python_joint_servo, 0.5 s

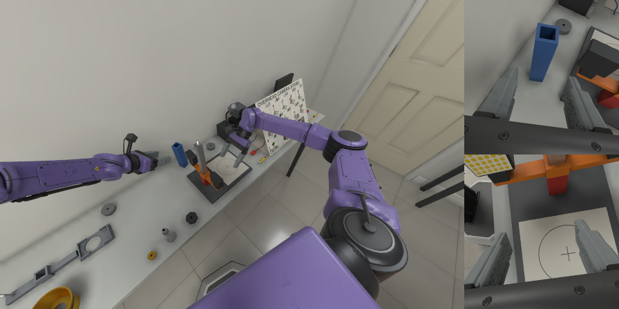R joints 77 59 94 84 96 93 -115, 517 -240 115, -17 61 -78, 96 27 0, 78. L joints 127 7 20 91 -107 24 -132, 633 23 160, 45 -66 -60, -82 -57 0, 56. Torso joints 736. Base. Camera 119 -38 660, 58 -31 -75, -48 -88 0
right.servo_j([1.350, 1.032, 1.634, 1.470, 1.671, 1.624, -2.015])
right.gripper.move(0.078)
left.servo_j([2.216, 0.119, 0.352, 1.580, -1.872, 0.424, -2.303])
left.gripper.move(0.056)
torso.move(0.736)
base.move(0.000, 0.000, 0.000)

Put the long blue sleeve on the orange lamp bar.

left.servo_j([2.060, 0.015, 0.372, 1.390, -1.849, 0.407, -2.272])
